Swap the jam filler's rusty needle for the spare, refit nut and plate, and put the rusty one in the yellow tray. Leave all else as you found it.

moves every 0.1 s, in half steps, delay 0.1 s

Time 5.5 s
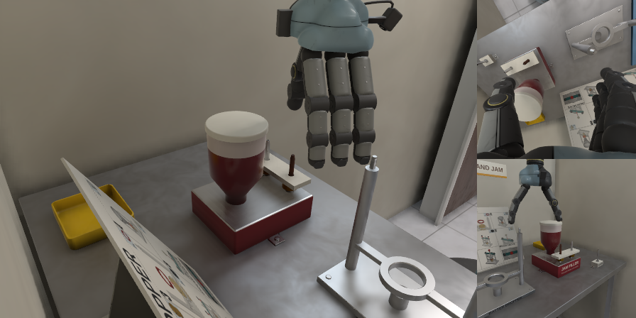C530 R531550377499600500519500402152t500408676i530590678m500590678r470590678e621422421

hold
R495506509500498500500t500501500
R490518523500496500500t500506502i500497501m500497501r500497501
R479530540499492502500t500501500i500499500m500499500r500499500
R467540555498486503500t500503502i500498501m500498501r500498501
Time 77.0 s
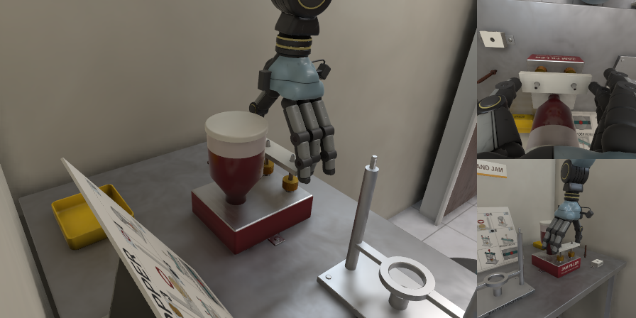C530 R524581409495600494559499419131t500420676i530595676m500574679r470594676e607431440

R502528501
R500524500
R500518500
R500510500
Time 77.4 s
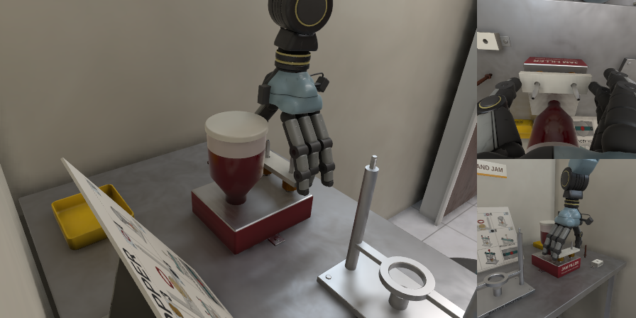C530 R524586409494600494559499419131t500420676i530595676m500574679r470594676e604434439

hold
hold
Ri500499500m500488502
Rt500506502m500492502
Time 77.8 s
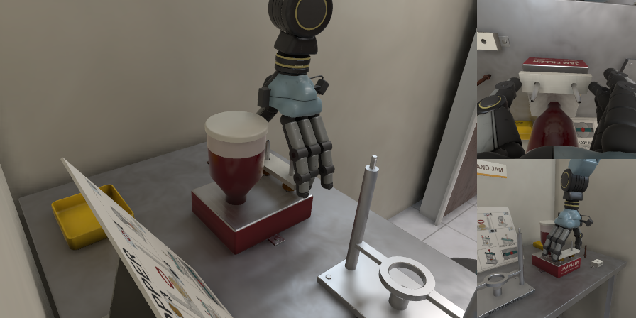C530 R524587409494600494559499419131t500420676i530595676m500574679r470594676e604434439

Rt500500502i500498501m500498502r500498501
Rt500491501i500497502m500511501r500497502
Rt500488500i500496502m500509501r500497502
Rt500491499m500513498
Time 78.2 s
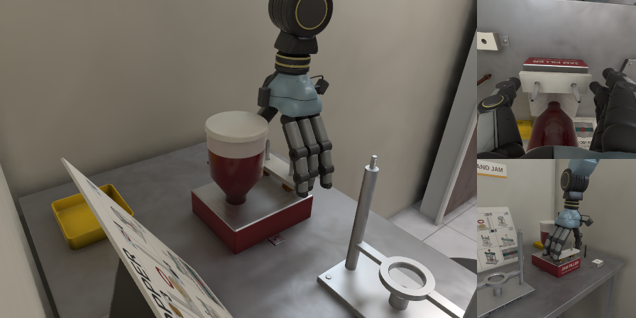C530 R524586409494600494559499419150t500410677i530591678m500584680r470592678e604434439

Rt500495499
Rr500499500
hold
R500498500t500502500i500498500m500499500r500498500
R500490500t500506500i500495500m500495500r500495500
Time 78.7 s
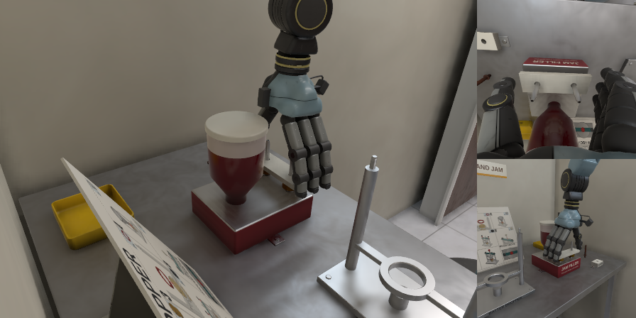C530 R524586409494600494559499419152t500407676i530590678m500590678r470590678e604434439

R500480500t500509500i500492500m500491500r500492500
R500468500t500510500i500490500m500490500r500490500
R498460503t500510500i500490500m500490500r500490500
R492456514t500508500i500489500m500490500r500490500
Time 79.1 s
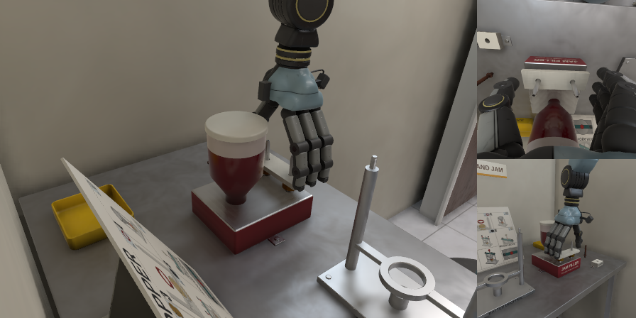C530 R524581409494600494559499419138t500418676i530580678m500579678r470580679e607431440

R485456526500500500500t500507500i500489500m500489500r500489500
R477458536t500506499i500489499m500489499r500490499
R471460541t500506500i500489500m500489500r500489500
R466472547501502498500t500507499i500489500m500489500r500489500
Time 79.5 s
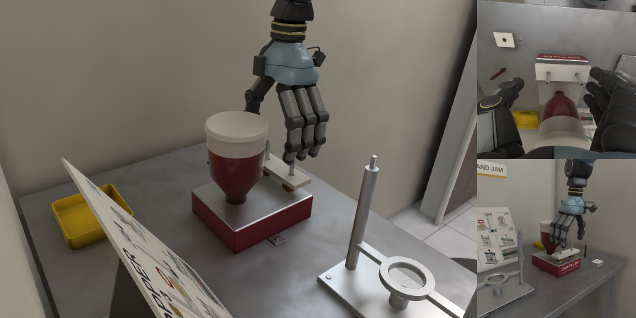C530 R519571417494600494559499419114t500427676i530565678m500564678r470565678e610429444

R463484550502504494500t500508499i500489500m500489500r500489500
R461498550505504491500t500509500i500489500m500489500r500489500
R457510548506506489500t500509500i500488500m500489500r500489500
R456524544507508488500t500510500i500488500m500488500r500488500
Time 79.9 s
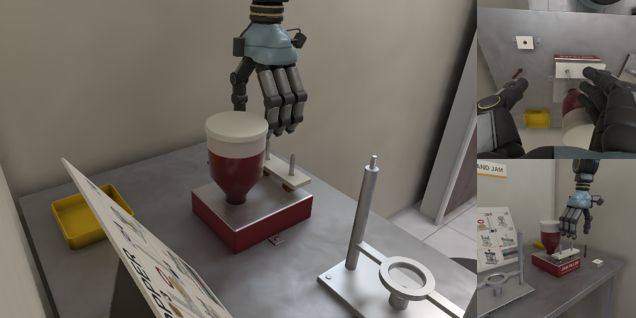C530 R512569426499600497557498418095t500435676i530553678m500553678r470554678e604435447

R455532541505510487500t500510500i500488500m500488500r500488500e442554496
R454536535507510485500t500510500i500488500m500488500r500488500
R455538531507508485500t500510500i500488500m500488500r500488500
R452540529505508487500t500510500i500488500m500488500r500488500
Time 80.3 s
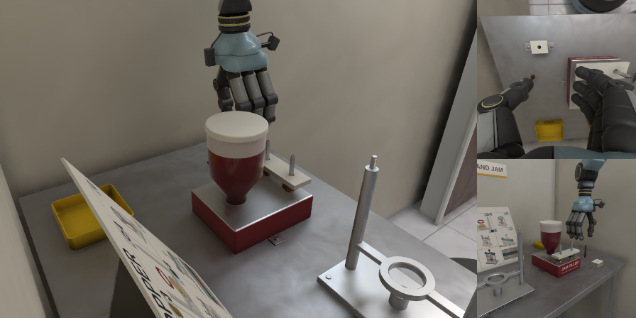C530 R501577436512599501550495414067t500447676i530537678m500537678r470538678e591448447

R453540527505508487500t500511500i500495500m500495500r500489500
R457536525506508489500t500512500i500495500m500495500r500495500
R460530522505506491500t500512500i500496500m500496500r500496500
R466520521503504492500t500512500
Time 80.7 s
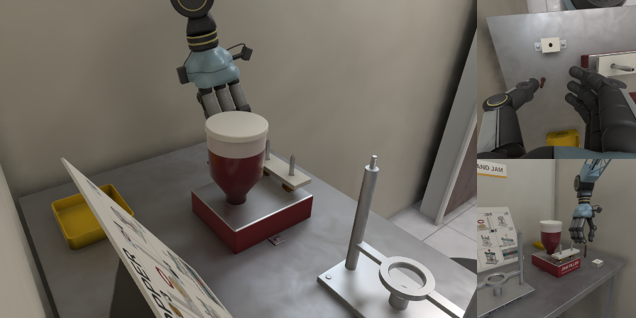C530 R492584441521598503544493411047t500459676i530529678m500529678r470529678e580464446

R472514519502504494500t500501500i500499500m500499500
R480508515t500503499i500497500m500498500r500498500
R487504510501502498500t500502500i500499500m500499500r500500499
R493502505t500506500i500500501m500499500r500501500
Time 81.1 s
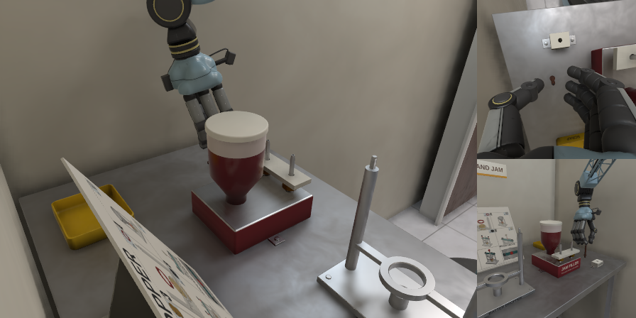C530 R487587445525597504542493410039t500464676i530527678m500527678r470527678e575472447

Ri500501500m500501500r500501500
R502498501t500501500m500501500r500500501
Rt500503500
Rt500502500
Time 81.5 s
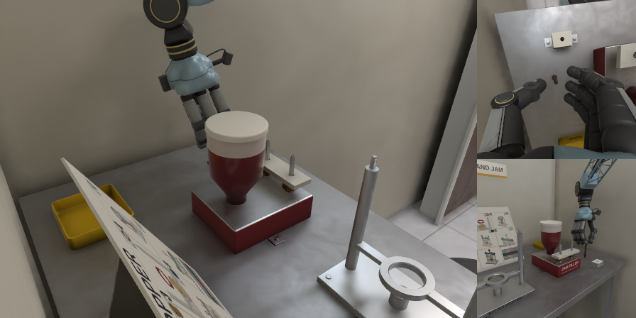C530 R487587445525597504542493410035t500469676i530527678m500528678r470527679e575472447

hold
R500506500
R500518500r500500499
R500528500
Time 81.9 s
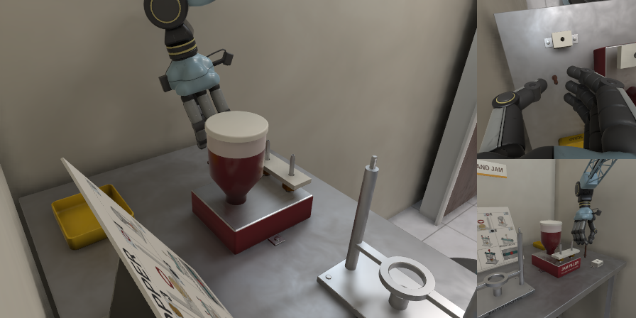C530 R487588445525597504542493410034t500470676i530527678m500528678r470527679e575473447

R500532500
R501530498
R501524498
R500514500
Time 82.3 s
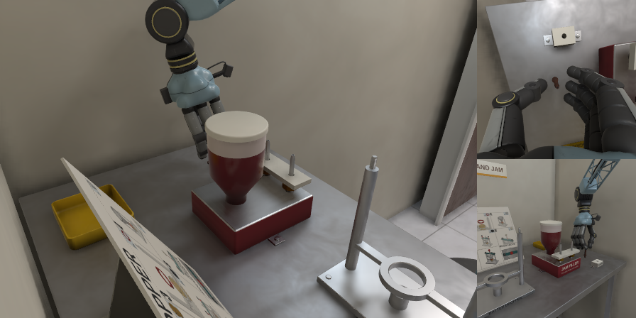C530 R487595445525597504542493410034t500470676i530527678m500528678r470527678e573476447

hold
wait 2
R500500500t500504500i500496500m500496500r500497500
Rt500505500i500495500m500495500r500496500
Rt500505500i500495500m500495500
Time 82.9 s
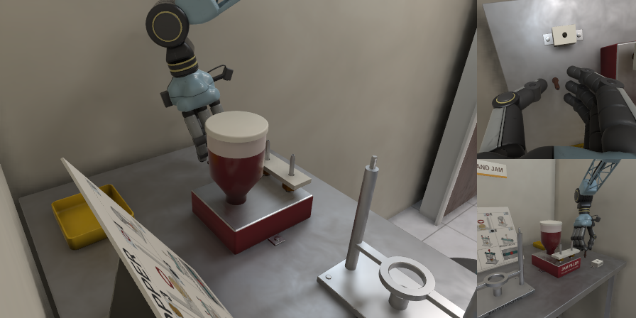C530 R487596445525597504542493410031t500472676i530526678m500526678r470526678e573477447

Rt500505500i500495500m500495500r500496500
Rt500505500i500495500m500495500r500496500
Rt500505500i500495500m500495500r500496500
Rt500505500i500495500m500495500r500496500
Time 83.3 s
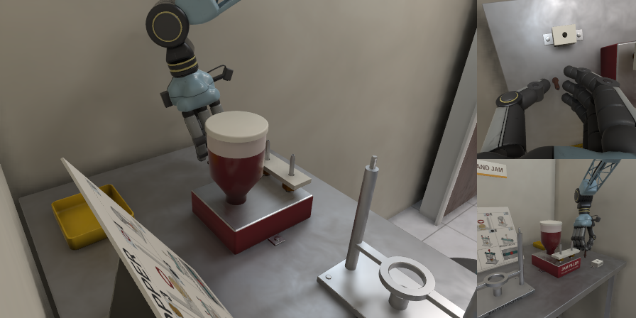C530 R487596445525597504542493410018t500478676i530519678m500519678r470521678e573477447

Rt500505500i500495500m500495500r500496500
Rt500505500i500495500m500495500r500496500
Rt500505500i500495500m500495500r500496500
Rt500505500i500495500m500495500r500496500
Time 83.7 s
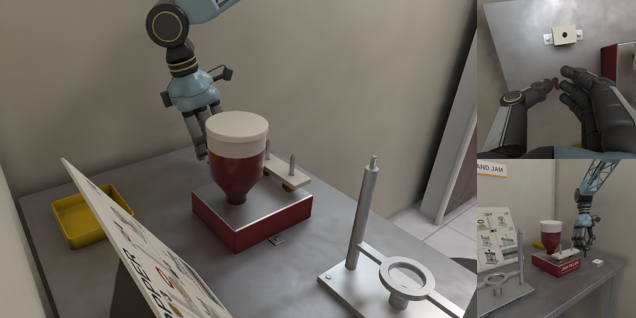C530 R487596445525597504542493410008t500483676i530514678m500514678r470517678e573477447

Rt500501500i500495500m500499500r500496500
Ri500495500r500496501
Rr500496500
Rr500495500
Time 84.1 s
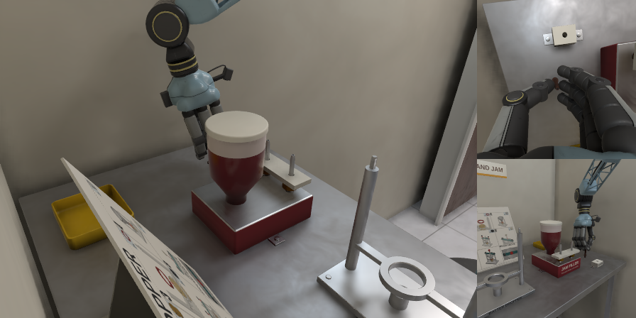C530 R487595445525597504542493410007t500484676i530509678m500514679r470512678e573477447

Rt500502499m500498499r500499499
Rt500506498i500498499m500496499r500499499
Rt500509497i500496498m500494498r500498499
Rt500510496i500496498m500493498r500497499
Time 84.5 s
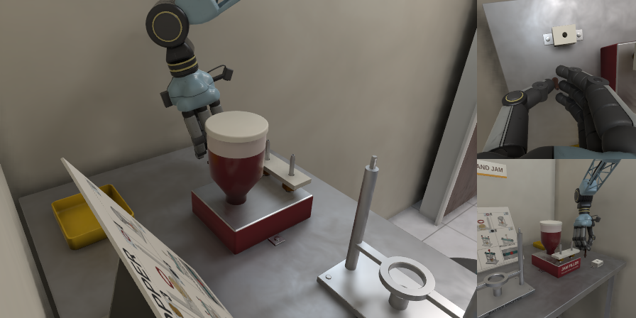C530 R487596445525597504542493410005t500486676i530506677m500514679r470509677e573477447

Rm500493497
Ri500498499m500491497r500497499
R500496500
R498486499499500502500
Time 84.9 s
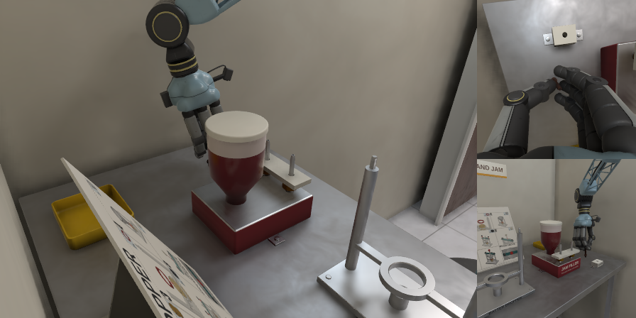C530 R487596445525597504542493410004t500487675i530503676m500515679r470506676e573477447

R495474496499500504500m500490496
R485470486495502509500
R466472469493504515500
R449480455491506518500
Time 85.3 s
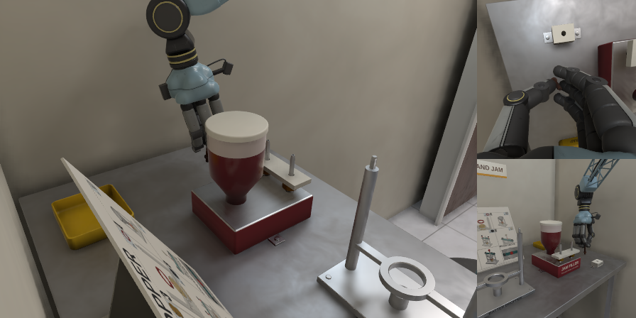C530 R484590443520598502541493409004t500487675i530503676m500515679r470506676e575473447

R436488442490506523500
R430494440489506524500
R427494438490508525500
R428496436490508525500
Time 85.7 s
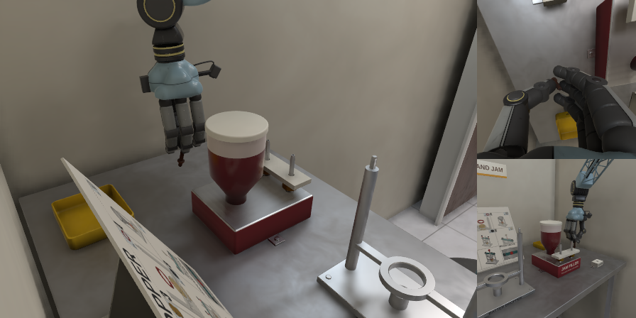C530 R467588428501600493538493408004t500487675i530503676m500515679r470506676e573475444

R428498433489506527500
R428500436489506527500
R427502438492508527500
R428504436492508527500
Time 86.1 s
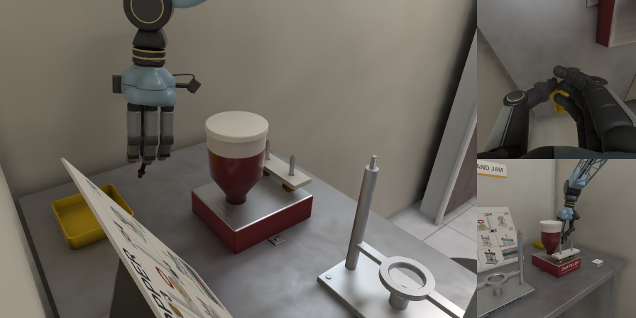C530 R451587414482598487534493406004t500487675i530503676m500515679r470505676e571480439

R429504435492506527500
R433502443492506524500
R442504447493504522500
R454502459494504518500
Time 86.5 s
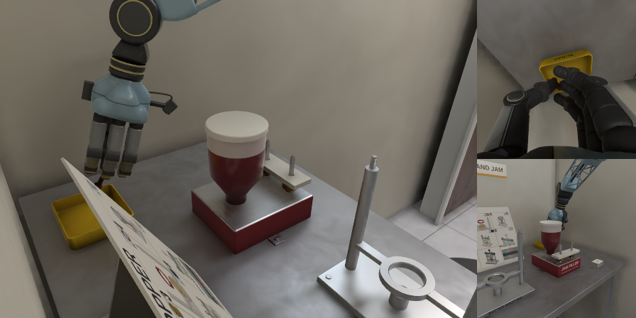C530 R437588401466592482531494405004t500487675i530503676m500515679r470505676e568487433

R467500471497504513500
R480498484498502509500t500506498m500489496
R493500492
hold
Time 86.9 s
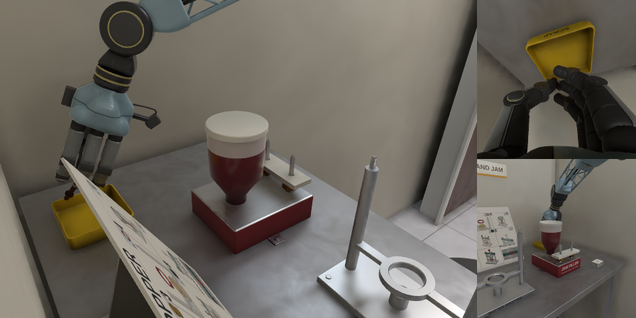C530 R432588397460590482530494405004t500487675i530503676m500514679r470505676e567490431

hold
hold
R507524501
R513546500
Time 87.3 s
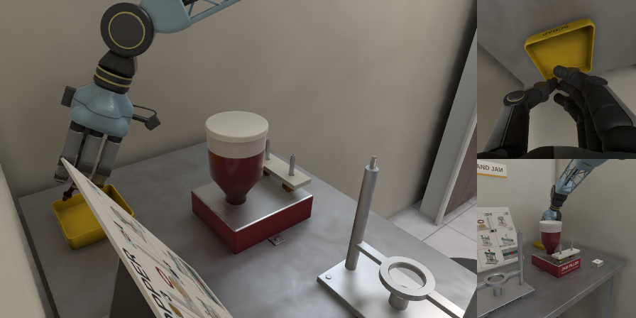C530 R432588397460590481530494405004t500487675i530503676m500514679r470505676e567490431

R508550499
R503538500
R506526502
R513518503
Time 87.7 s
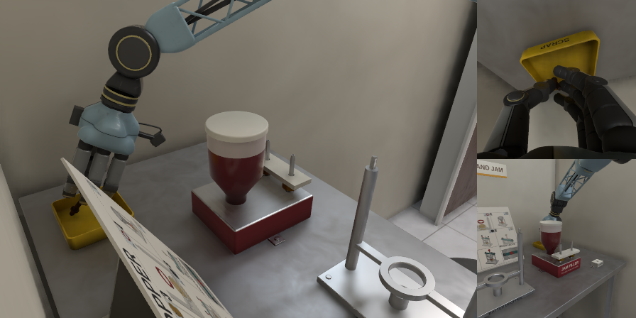C530 R433598397460590481530494405004t500487675i530503676m500514679r470505676e566492431

R515514504
R510510503
R506508502
R504504501
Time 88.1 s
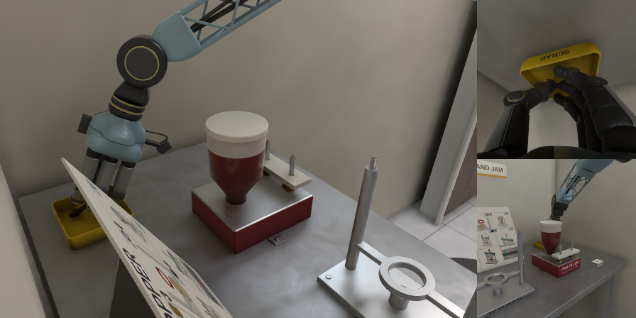C530 R436601398460590481530494405004t500487675i530503676m500514679r470505676e567491432

hold
hold
hold
Rt500503499m500494498
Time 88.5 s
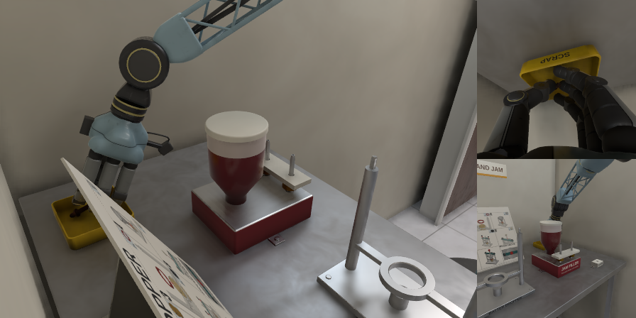C530 R436601398460590481530494405004t500487675i530503676m500514679r470505676e567491432

R500502500t500501500m500499500
Rt500499500i500501500m500501500r500501500
hold
Rt500499499i500502500m500501499r500502500
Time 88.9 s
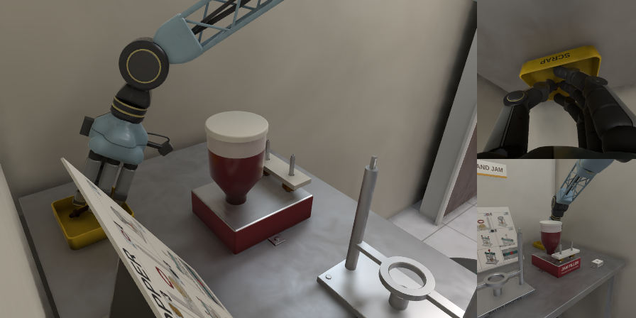C530 R436602398460590481530494405007t500486676i530503676m500516679r470506676e567491432

R500496500t500498499i500502500r500502500
R500482500t500494499i500506500m500505499r500506500
R500462500t500491500i500514501m500507499r500511501
R504440501t500489501i500518502m500509500r500515502
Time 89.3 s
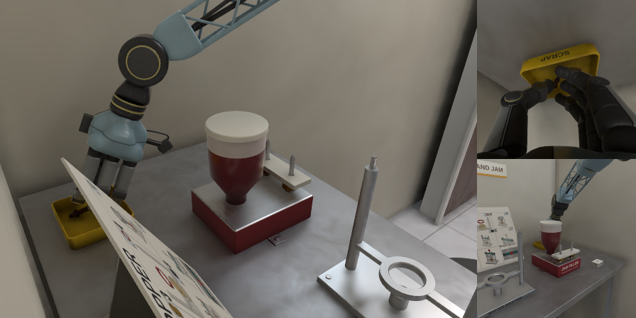C530 R436597398460590481530494405015t500481675i530509676m500520678r470511676e568489433

R512430501t500489501i500517502m500508500r500514502
R530422503t500493501m500505500r500510501
R551422507m500502500
R564422509
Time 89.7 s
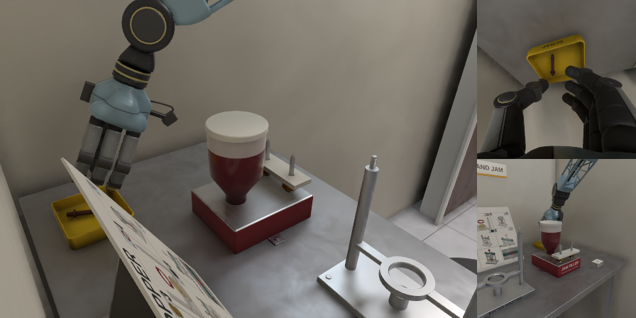C530 R443581398459589481530494405032t500472676i530525678m500527678r470525678e574473435

R565428511i500501500
R559438508
R551448507
R535460507
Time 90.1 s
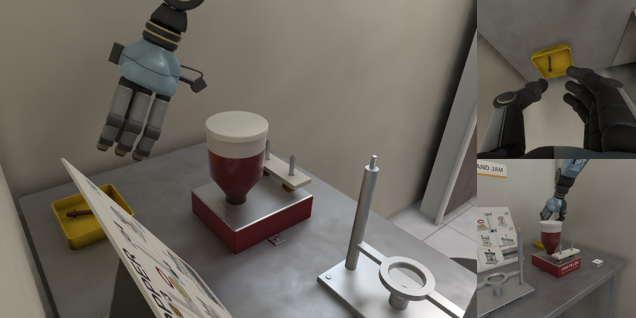C530 R456567400459589481530494405032t500472676i530526678m500527678r470526678e585455438

R522472504
R510488500
hold
hold
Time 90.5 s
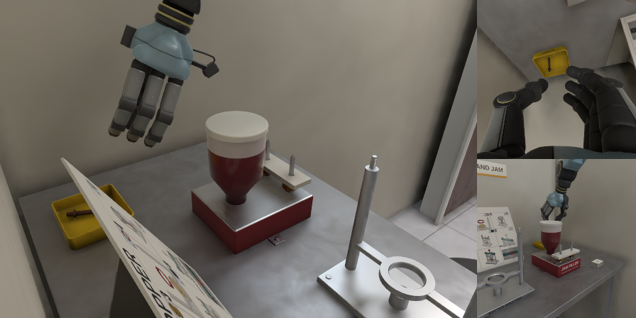C530 R459564401460590481530494405032t500472676i530526678m500527678r470526678e588451438

R500500500
hold
hold
hold
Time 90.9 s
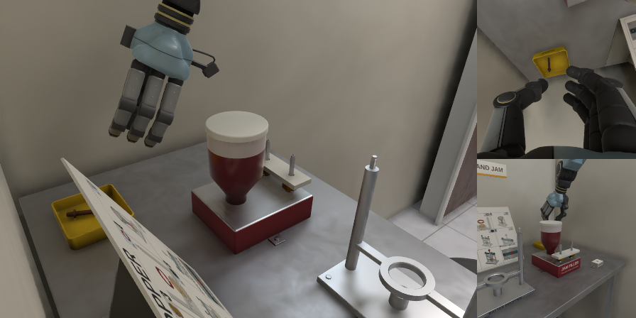C530 R459564401460590481530494405032t500472676i530526678m500527678r470526678e588451438

hold
hold
hold
hold
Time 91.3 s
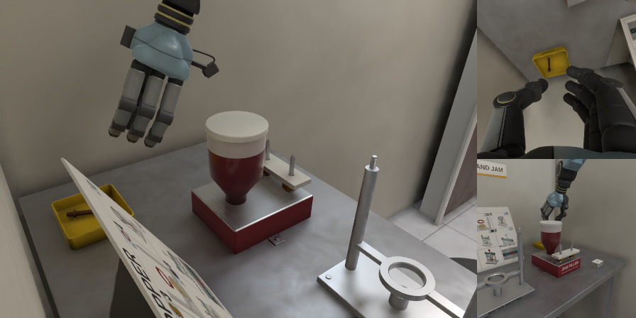C530 R459564401460590481530494405032t500472676i530526678m500527678r470526678e588451438

done
